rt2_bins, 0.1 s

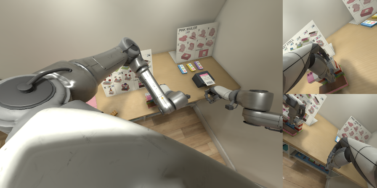R 532 -253 163, 0 0 -100, 78 63 0, 0, tips 19 46 122, 20 59 123, 7 47 73, -11 45 66. L 484 27 102, 11 9 -99, -70 -70 -15, 15, tips 16 -29 122, 18 -72 123, 7 -49 68, -11 -46 60. Base. Head 24 61. Camera 116 25 722, 44 20 -88, 41 -91 0

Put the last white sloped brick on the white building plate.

0 128 128 128 128 128 128 255 128 128 128 128 128 128 128 128 128 128 128 128 128 128 127 128 128 128 255 127 128 128 128 128 128 128 128 128 128 128 128 128 128 128 128 128
